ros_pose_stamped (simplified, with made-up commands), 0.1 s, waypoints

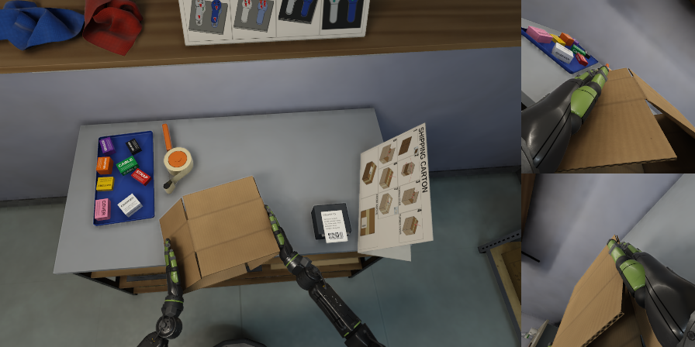R 560 -132 136, 26 97 3, 96 -26 -4, 30, tips 56 104 74, 28 144 96, 5 154 101, -18 145 97, -40 123 85. L 515 82 77, 68 -72 -17, -74 -67 -11, 30, tips 55 -104 74, 27 -144 97, 4 -153 102, -17 -144 97, -38 -123 86. Base. Camera 244 -113 1237, 44 -5 -90, -10 -100 1
right_pose: {position: {x: 0.5597, y: -0.1323, z: 0.1365}, orientation: {x: -0.564, y: -0.412, z: -0.559, w: 0.448}}
right_gripper: {position: 0.0302}
right_thumb: {thumb_x: 0.0559, thumb_y: 0.1037, thumb_z: 0.0744}
right_index: {index_x: 0.0278, index_y: 0.1441, index_z: 0.0960}
right_middle: {middle_x: 0.0045, middle_y: 0.1536, middle_z: 0.1015}
right_ring: {ring_x: -0.0181, ring_y: 0.1448, ring_z: 0.0969}
right_little: {little_x: -0.0403, little_y: 0.1227, little_z: 0.0852}
left_pose: {position: {x: 0.5149, y: 0.0820, z: 0.0771}, orientation: {x: 0.686, y: -0.342, z: 0.603, w: 0.221}}
left_gripper: {position: 0.0297}
left_thumb: {thumb_x: 0.0550, thumb_y: -0.1037, thumb_z: 0.0744}
left_index: {index_x: 0.0269, index_y: -0.1438, index_z: 0.0968}
left_middle: {middle_x: 0.0041, middle_y: -0.1531, middle_z: 0.1019}
left_ring: {ring_x: -0.0172, ring_y: -0.1441, ring_z: 0.0974}
left_little: {little_x: -0.0383, little_y: -0.1229, little_z: 0.0856}
base: {forward: 0.0000, left: 0.0000, turn_left: 0.000}

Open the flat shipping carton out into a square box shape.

right_pose: {position: {x: 0.5599, y: -0.1273, z: 0.1346}, orientation: {x: -0.552, y: -0.398, z: -0.574, w: 0.455}}
right_gripper: {position: 0.0291}
right_thumb: {thumb_x: 0.0549, thumb_y: 0.1037, thumb_z: 0.0744}
right_index: {index_x: 0.0228, index_y: 0.1411, index_z: 0.0990}
right_middle: {middle_x: 0.0044, middle_y: 0.1527, middle_z: 0.1019}
right_ring: {ring_x: -0.0180, ring_y: 0.1455, ring_z: 0.0968}
left_pose: {position: {x: 0.5162, y: 0.0792, z: 0.0783}, orientation: {x: 0.682, y: -0.338, z: 0.607, w: 0.230}}
left_index: {index_x: 0.0270, index_y: -0.1437, index_z: 0.0969}
left_ring: {ring_x: -0.0173, ring_y: -0.1446, ring_z: 0.0969}
left_little: {little_x: -0.0384, little_y: -0.1204, little_z: 0.0870}
base: {forward: 0.0002, left: 0.0002, turn_left: 0.000}
